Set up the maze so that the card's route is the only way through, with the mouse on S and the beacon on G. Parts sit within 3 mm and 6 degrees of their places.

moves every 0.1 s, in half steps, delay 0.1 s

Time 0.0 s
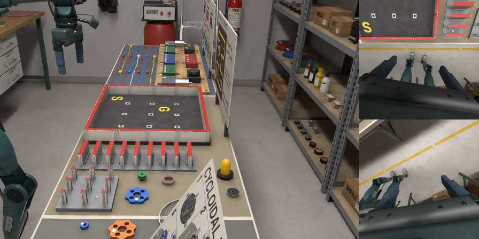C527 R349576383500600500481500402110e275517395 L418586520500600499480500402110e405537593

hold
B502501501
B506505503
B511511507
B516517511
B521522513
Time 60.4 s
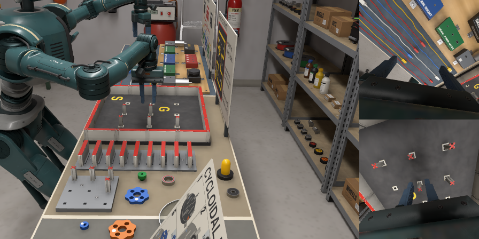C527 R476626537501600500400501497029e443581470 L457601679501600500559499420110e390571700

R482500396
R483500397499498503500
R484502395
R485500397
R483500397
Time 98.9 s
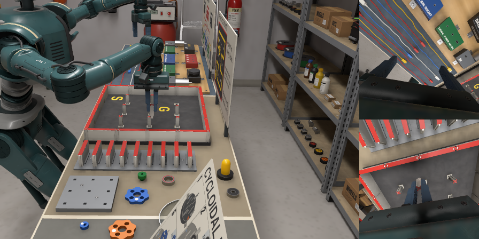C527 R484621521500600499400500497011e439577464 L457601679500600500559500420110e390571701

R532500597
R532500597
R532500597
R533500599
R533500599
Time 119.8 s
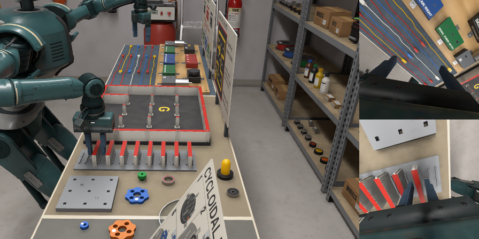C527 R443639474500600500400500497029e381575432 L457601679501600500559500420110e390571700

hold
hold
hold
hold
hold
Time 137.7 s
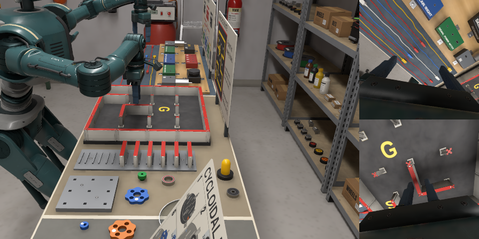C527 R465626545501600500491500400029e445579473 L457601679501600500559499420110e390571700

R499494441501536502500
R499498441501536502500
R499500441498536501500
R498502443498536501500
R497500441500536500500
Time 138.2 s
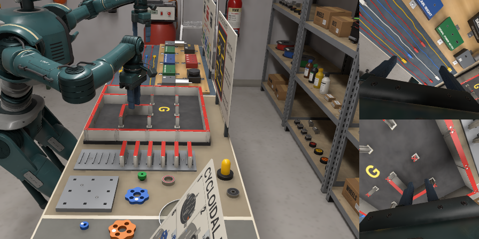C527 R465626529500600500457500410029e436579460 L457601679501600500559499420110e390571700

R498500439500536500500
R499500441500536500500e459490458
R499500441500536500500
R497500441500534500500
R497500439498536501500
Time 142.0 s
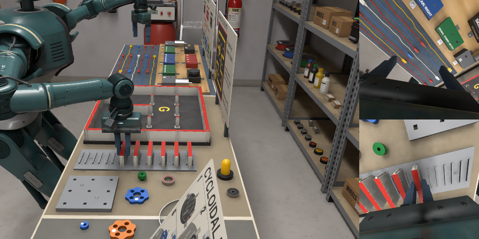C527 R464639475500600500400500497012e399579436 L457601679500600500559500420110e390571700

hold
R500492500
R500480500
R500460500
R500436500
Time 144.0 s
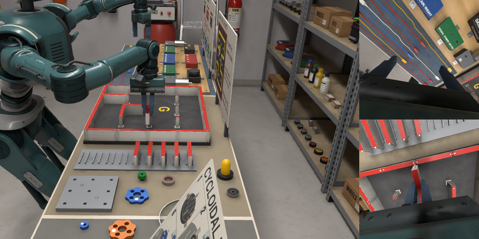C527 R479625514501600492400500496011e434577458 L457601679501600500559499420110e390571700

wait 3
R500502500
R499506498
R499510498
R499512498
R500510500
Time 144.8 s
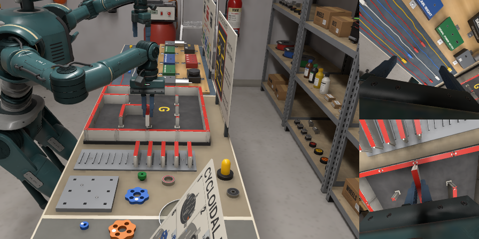C527 R479627514501600492400500496011e434578458 L457601679500600500559500420110e390571700

R499508503
R500506504504500500500
R501506502508500499500
R501506497510502498500
R499508498511500500500
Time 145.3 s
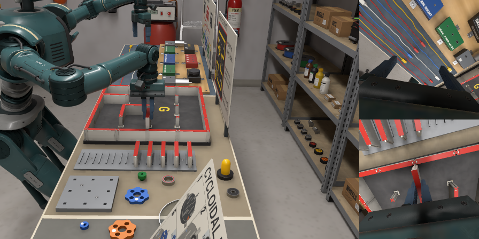C527 R479629514501600496400501497011e432579456 L457601679501600500559500420110e390571700

R500510500
R501510497503500501500
R501510497
R499512498
R500512500
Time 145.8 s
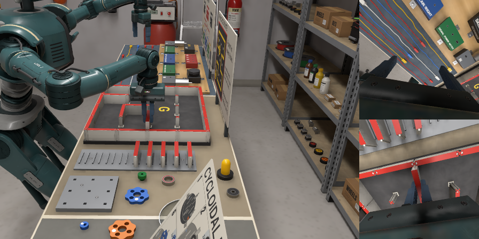C527 R479632514500600500400500496011e431581455 L457601679501600500559500420110e390571700

R500510500
R500510500
R500510500
R500510500
R500510500
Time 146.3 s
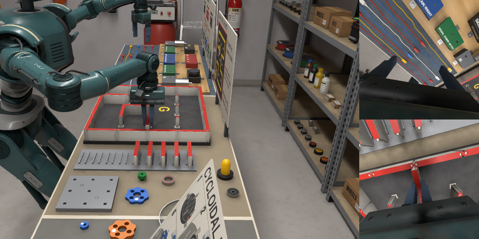C527 R479634514500600500400500496011e431582455 L457601679501600500559500420110e390571700

R500510500
R500512500
R500512500
R500510500
R500508500
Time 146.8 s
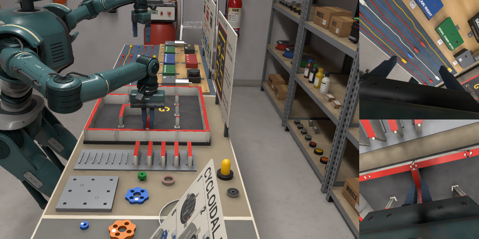C527 R479637514500600500400500496011e431583455 L457601679501600500559500420110e390571700

hold
hold
R500502500500500500518
hold
hold
hold
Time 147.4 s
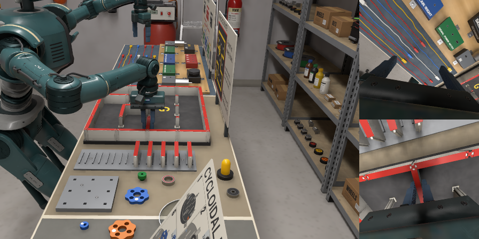C527 R479638514500600500400500496025e431583455 L457601679500600500559500420110e390571700

R500496500
R500482500
R500466500
R499458498
R499454492
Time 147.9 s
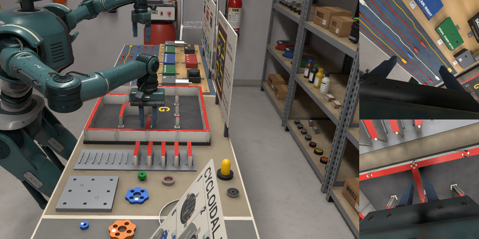C527 R479633514500600500400500496029e431581455 L457601679501600500559500420110e390571700

R495462470
R492474443
R490488421
R488496411
R487500409
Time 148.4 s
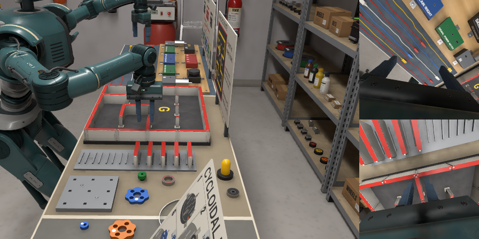C527 R477626500500600500400500496029e421579446 L457601679501600500559499420110e390571700

R487500409
R490504416500502500500
R492510426
R493518447
R496522472
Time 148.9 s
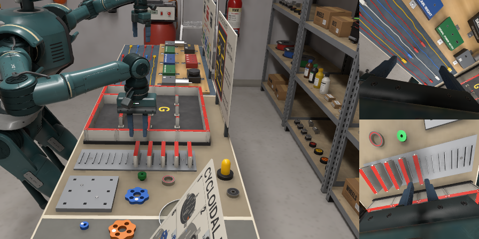C527 R474627477500600500400500497029e408578439 L457601679501600500559499420110e390571700

R498520488
R499512496
R500506500
hold
hold
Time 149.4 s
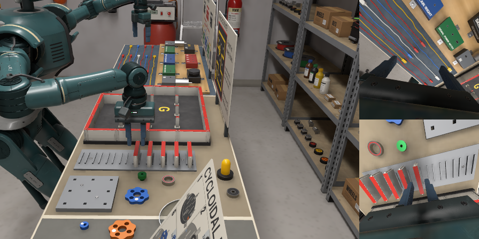C527 R473631475500600500400500497029e407579439 L457601679501600500559500420110e390571700

hold
hold
R500510500
R500522500
R500530500e500498500
R500532500
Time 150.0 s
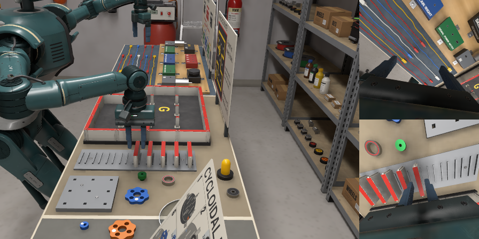C527 R473635475500600500400500497029e407579439 L457601679501600500559500420110e390571700

R500526500
R500520500
R500510500
hold
hold
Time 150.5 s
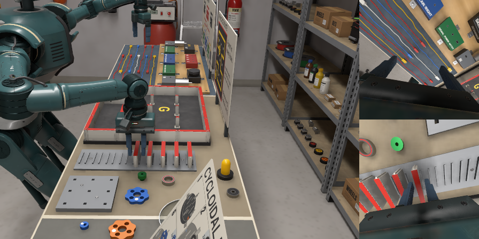C527 R474639475500600500400500497029e407580439 L457601679500600500559500420110e390571700

R500500500500500500471
hold
hold
hold
hold
hold
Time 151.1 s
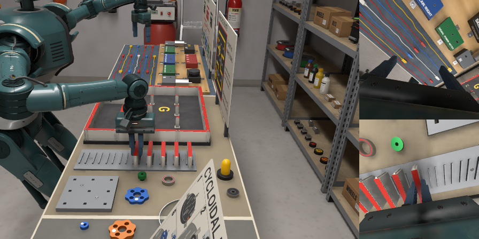C527 R474639475500600500400500497011e407580439 L457601679501600500559500420110e390571700

R500492500
R500480500
R500458500
R500436500
R500430513
R502442533498500501500
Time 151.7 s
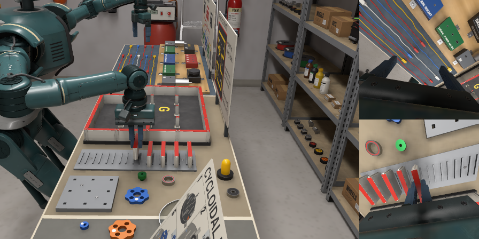C527 R474628475500600500400500497011e408577439 L457601679501600500559500420110e390571701

R502464561
R505482588497500499500
R504494601
R506498607496500501500
R504500607e571496553
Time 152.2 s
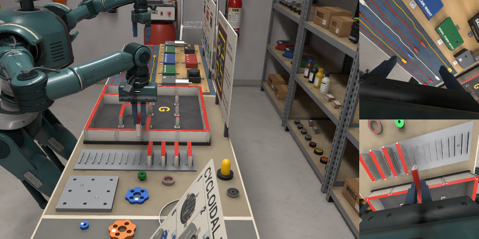C527 R474621496501600498400501497011e422577447 L457601679500600500559500420110e390571701

R506502607498498501500e568494558
R506500607497498499500
R506500607497500499500
R505498605497500499500
R503500606
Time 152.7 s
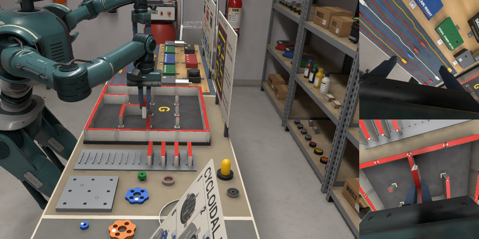C527 R476621526500600494400500497011e441576466 L457601679501600500559500420110e390571700

R503500606497500499500
R505502605
R505502600498500501500
R504504592498500501500
R502506574
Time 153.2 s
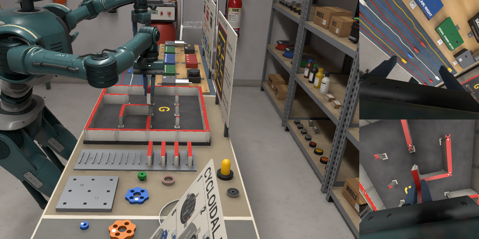C527 R477622554500600491400500497011e452576491 L457601679500600500559500420110e390571700

R502510551
R502514527
R502512510
R501506502
hold
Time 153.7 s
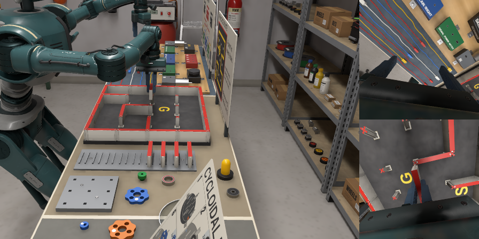C527 R478624564500600491400500497011e453577498 L457601679500600500559500420110e390571700

R500502500
hold
hold
hold
R500502500
R499506498
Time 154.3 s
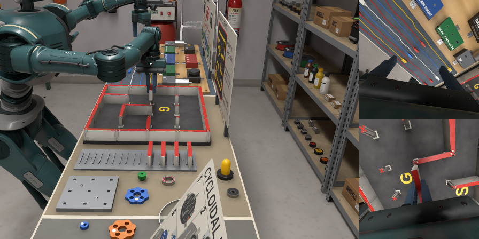C527 R478625564500600491400500497011e453577497 L457601679501600500559500420110e390571700

R499510498
R500512500
R499510503
R499506503
R499506503504500499500
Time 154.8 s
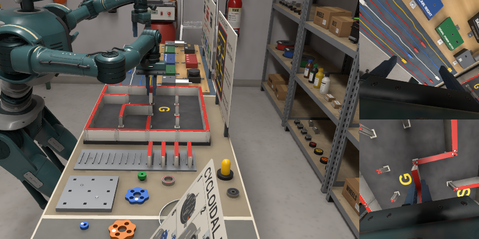C527 R477627564500600491400500497011e453578497 L457601679501600500559500420110e390571700

R501506502508500499500
R501506497511500500500
R501508497511500500500
R499510498506500500500
R499510498
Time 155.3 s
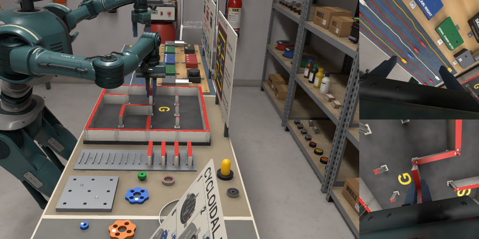C527 R477630564501600499400501496011e452581493 L457601679501600500559500420110e390571700

R501512497
R501512497
R500512500
R500510500
R500510500
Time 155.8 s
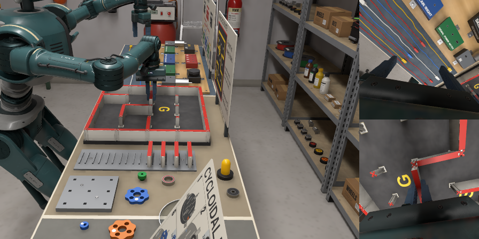C527 R477633564501600499400501497011e452583493 L457601679501600500559500420110e390571700

R500510500
R500510500
R500510500
R500510500
R500510500
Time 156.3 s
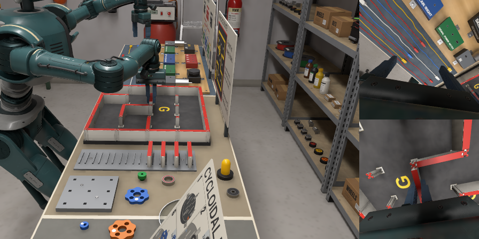C527 R477636564501600499400501497011e452584493 L457601679501600500559500420110e390571700

R500512500
R500512500
R500508500
hold
hold
R500502500500500500518
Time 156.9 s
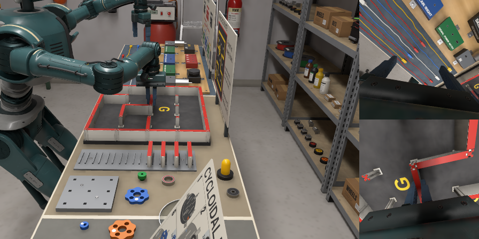C527 R477638564501600500400501497011e452585493 L457601679501600500559500420110e390571700

hold
hold
hold
hold
hold
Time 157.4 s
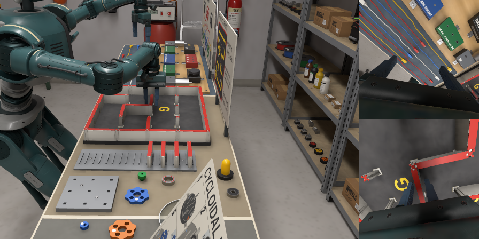C527 R477638564501600500400501497029e452585493 L457601679501600500559500420110e390571700

R500490500
R500472500
R499456498
R501450491
R502456471
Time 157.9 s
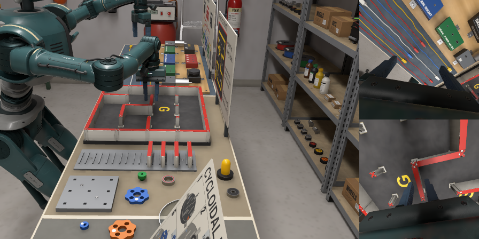C527 R478630563501600500400501497029e452581492 L457601679501600500559499420110e390571700

R504472441
R505486417
R507494404501500502500
R507498399
R505502400
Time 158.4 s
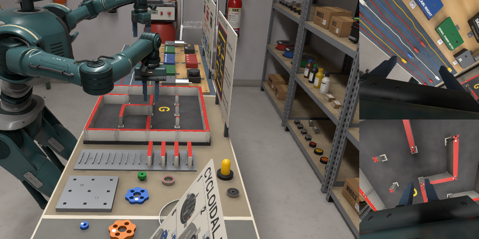C527 R479625541500600500400500496029e445579474 L457601679501600500559499420110e390571700

R507500399
R507500399500500500500
R507500399
R506500402
R506500402
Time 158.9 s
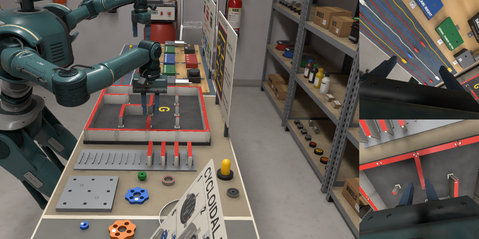C527 R481625513501600500400501496029e432580456 L457601679501600500559499420110e390571700

R507500399e451490454
R508500401
R508500401
R507504404
R507506414
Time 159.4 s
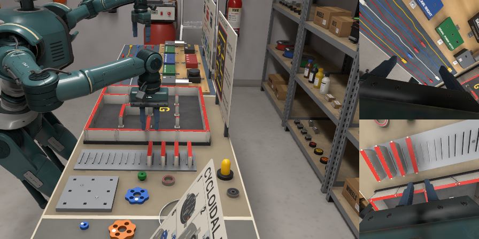C527 R483626486500600500400500496029e419578445 L457601679500600500559500420110e389571701

R505512432
R504520458
R501524480
R502518493
R499508498
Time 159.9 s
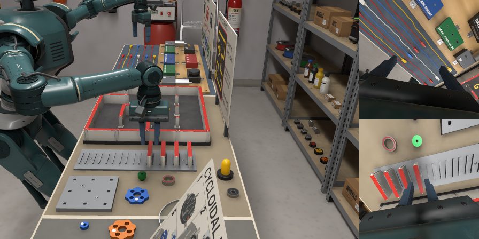C527 R484630475500600500400500496029e415579443 L457601679500600500559500420110e390571701

hold
hold
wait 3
R501512502
R501522502
R502530499
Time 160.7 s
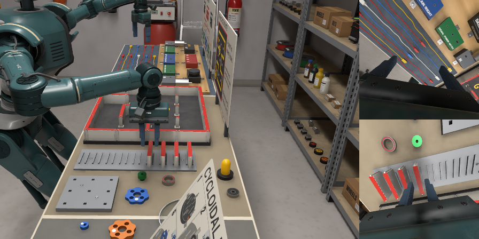C527 R483633475500600500400500496029e415580443 L457601679501600500559500420110e390571700

R502530499
R500526500
R500520500
hold
hold
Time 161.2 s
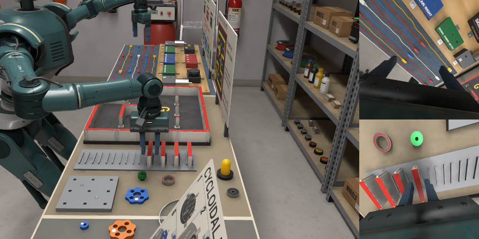C527 R484639475500600500400500496029e415582443 L457601679501600500559500420110e390571700

R500500500
R500500500500500500471
hold
hold
hold
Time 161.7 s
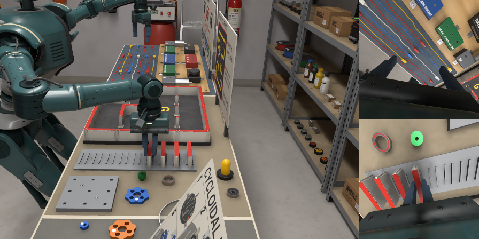C527 R484639475500600500400500496012e415582443 L457601679501600500559500420110e390571700

hold
hold
R500492500
R500480500
R500460500
R500436500
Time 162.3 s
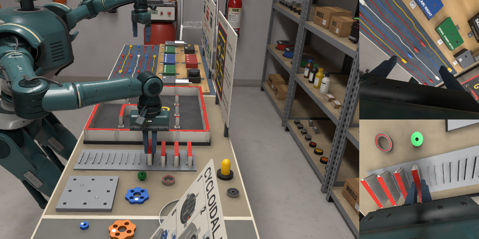C527 R484635475500600500400500496011e415581443 L457601679500600500559500420110e390571700

R499430513
R498442535
R495462562498500501500e527484516
R494482588
R493494603498500501500
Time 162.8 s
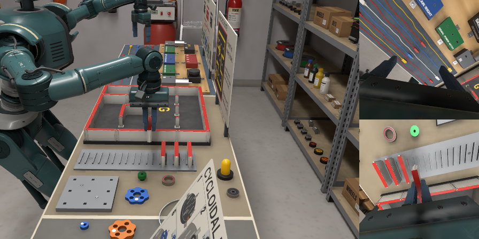C527 R483622488500600499400500497011e421577446 L457601679500600500559500420110e390571700

R494500609497500499500
R494500609497500499500
R493500607498500501500
R494500605498500501500
R493502607498500501500
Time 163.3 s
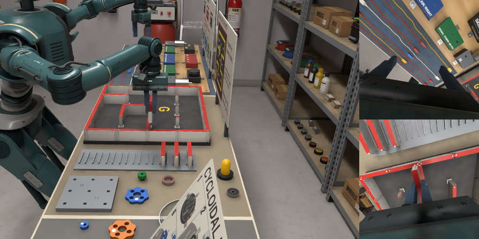C527 R481621518501600496400500497011e436577460 L457601679501600500559500420110e390571700

R493500607498500501500
R495500606
R495500606497500499500e543490582 Le502500499
R494500609
R493498607
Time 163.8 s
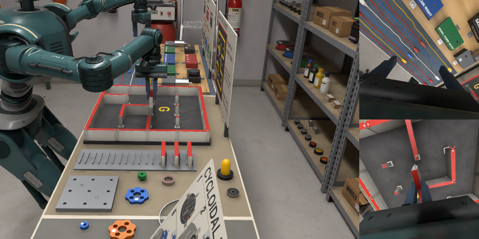C527 R479621548501600494400500497011e449576482 L457601679500600500559500420110e390571700

R492500605498500501500
R495500606
R495500606497500499500
R494502605
R494504594
